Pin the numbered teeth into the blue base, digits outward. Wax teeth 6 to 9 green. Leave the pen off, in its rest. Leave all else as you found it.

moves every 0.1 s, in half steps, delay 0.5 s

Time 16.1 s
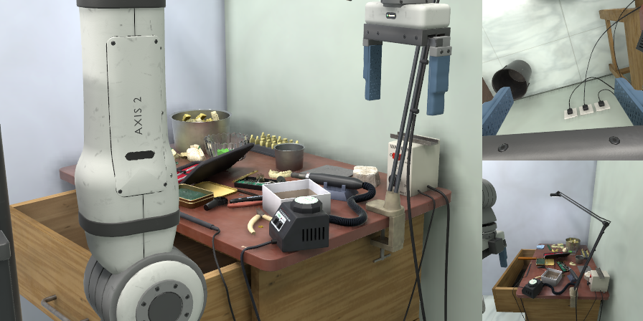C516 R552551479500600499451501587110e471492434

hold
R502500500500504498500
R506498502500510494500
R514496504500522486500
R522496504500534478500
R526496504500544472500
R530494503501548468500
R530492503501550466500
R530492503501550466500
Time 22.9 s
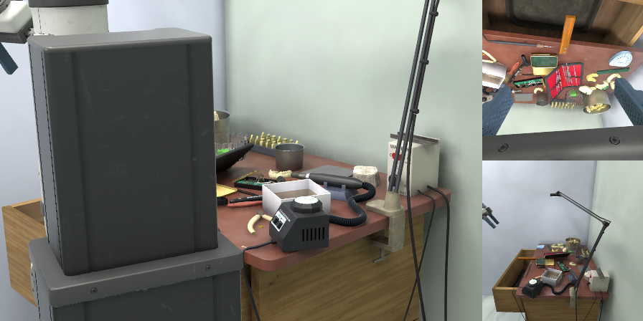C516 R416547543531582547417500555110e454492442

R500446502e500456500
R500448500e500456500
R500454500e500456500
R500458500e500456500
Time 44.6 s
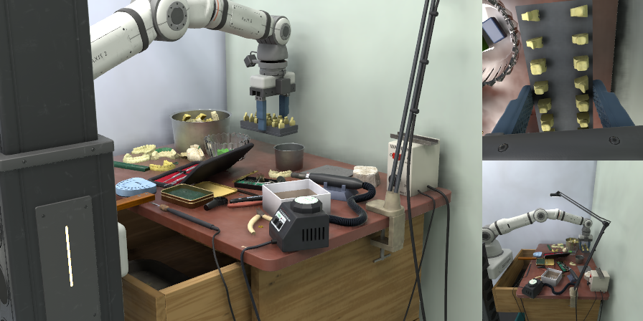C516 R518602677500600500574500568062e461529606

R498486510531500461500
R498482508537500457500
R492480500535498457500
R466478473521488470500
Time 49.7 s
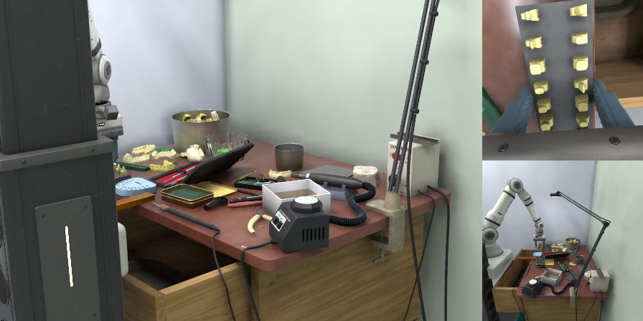C516 R419618636500600500424500435062e411480589

R500466500500500500528
R500442496502504500500
R500426492504514500500
R500438484510534502500
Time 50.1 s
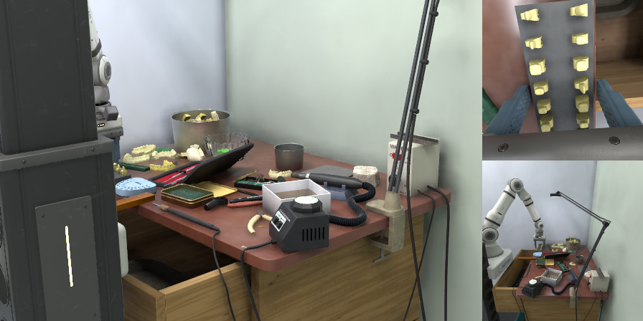C516 R419619636500600500424500435072e411480589

R500460478516554504500
R500476474518566504500
R500476474518568504500
R500478472520566504500
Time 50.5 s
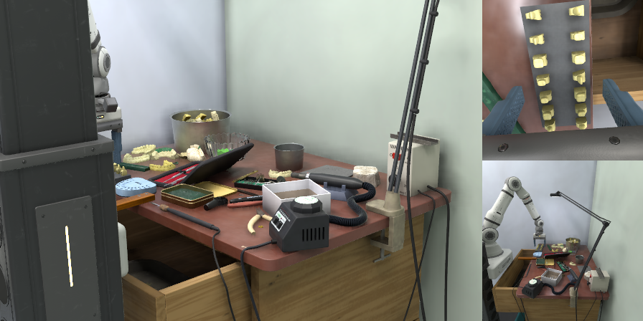C516 R419612635500600500423500436089e410477584

R502478472520566504500
R501478470518564504500
R502478474516560504500
R500484480514548502500
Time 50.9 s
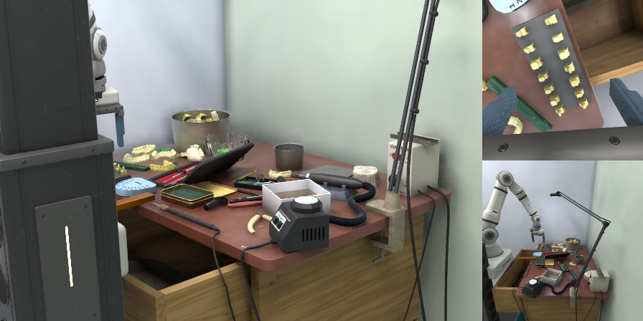C516 R419602631500599512405504470100e407469567

R500490486508532502500
R500496492504516502500
hold
hold
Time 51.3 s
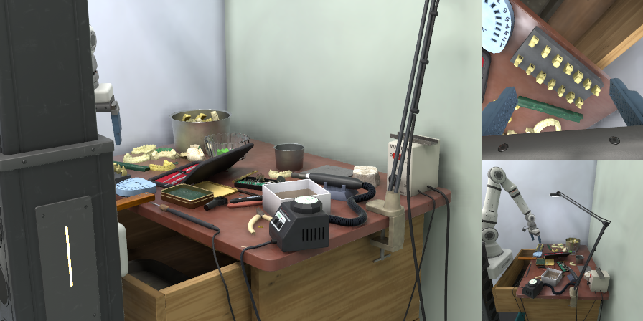C516 R419598626505597523401503511100e405466558

hold
R500504502498492498460
R502508502494480498460
R502518506488464498460
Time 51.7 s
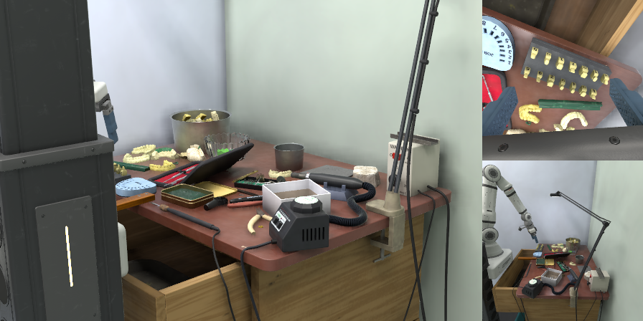C516 R419596622510596528406500535100e404465552

R504524506484448498460
R502528508482438496460
R502530506482434496460
R504530506482432496460
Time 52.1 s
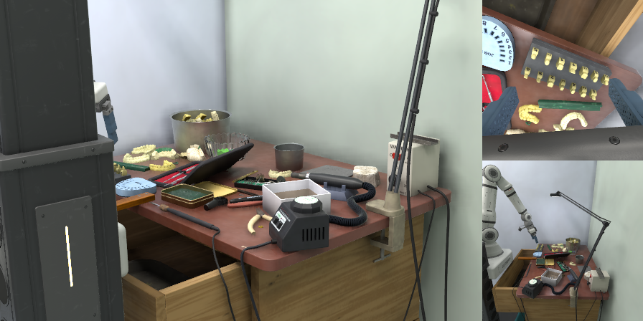C516 R419596622510596527405501532093e404465553

R506530508480432496500
R504530506480434496500
R504528506482440496500
R504520504488454498500
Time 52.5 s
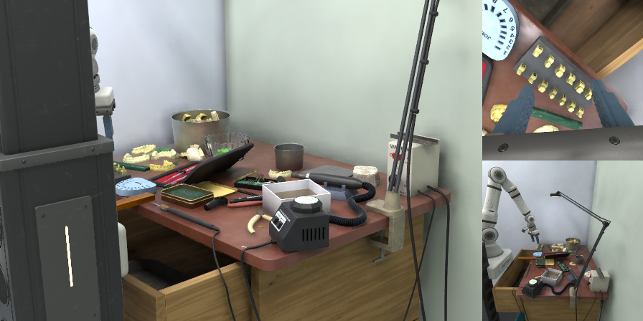C516 R419601624503598518400504495057e406467560

R504512502492470498500
R502504500496486500500
hold
R500500500
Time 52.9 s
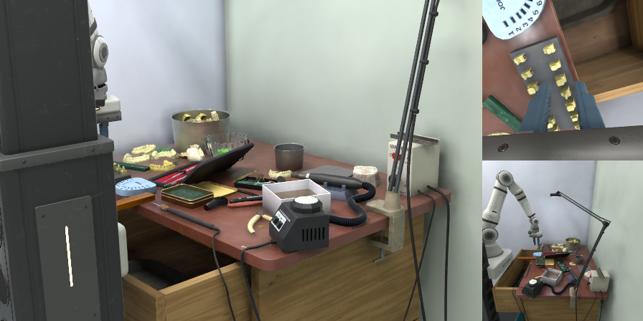C516 R421608625500600504416502446022e410472573

hold
R500502500
R500508500
R500516500
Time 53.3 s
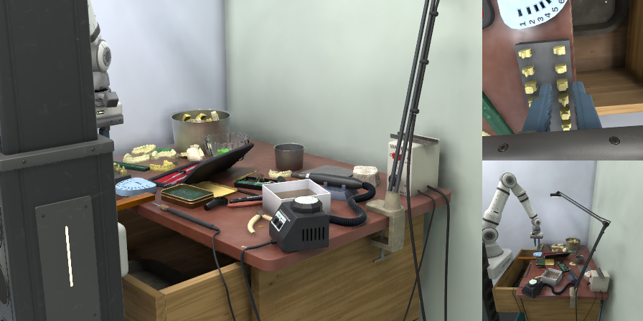C516 R421610625500600500424500435022e410473576

R500522500
R500522500
R500518500
R500512500
hold
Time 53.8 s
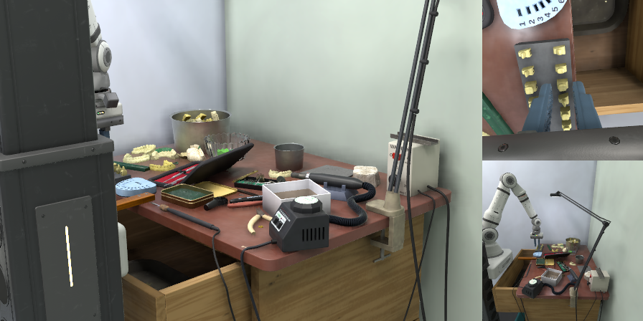C516 R421610625500600500424500435022e410474577

hold
R500500500500500500478
hold
hold
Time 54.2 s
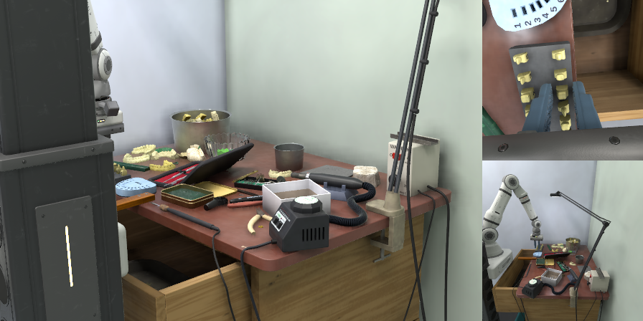C516 R421615625500600500424500435022e411476581

hold
hold
hold
hold
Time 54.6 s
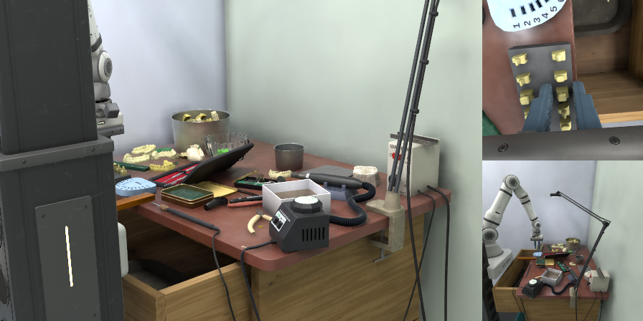C516 R421615625500600500424500435020e411476581

hold
R500482500
R500464500500502500500
R506448498500514500500
R512446494500528500500
R522462490500550500500
R528484486500568500500
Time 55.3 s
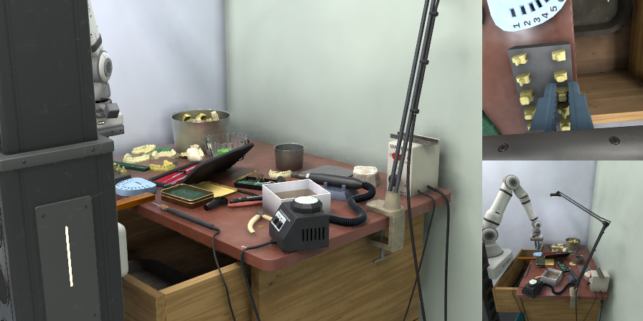C516 R421614626500600500424500435012e411475580

R534500485498576500500
R534502485498576500500
R534500485500576500500
R534500485500578498500
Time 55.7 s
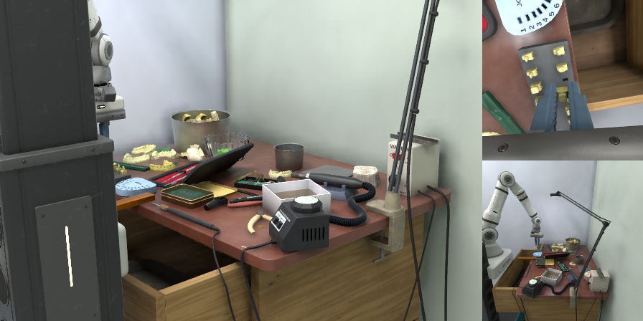C516 R423605624500600500413500451012e410471571

R532500483500578498500
R532500483500576500500
R530500485500574500500
R530504487500568500500
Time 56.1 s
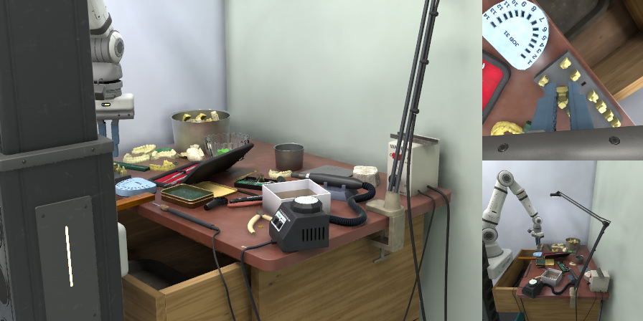C516 R429605622500600500400500496012e412471570

R528514490500544500500
R524520490
R516516492
hold
